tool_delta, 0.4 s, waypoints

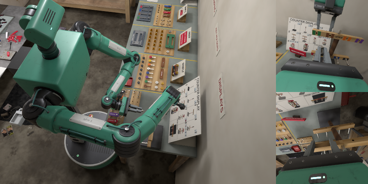R 135 1015 488, -20 98 3, -16 0 -99, 50. L 19 1049 508, 97 19 -16, -16 0 -99, 9. Base. Camera 1299, 1 85 52, 100 -1 0

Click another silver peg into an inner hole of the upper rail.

R499500500 L531527523500521500491 B500500500
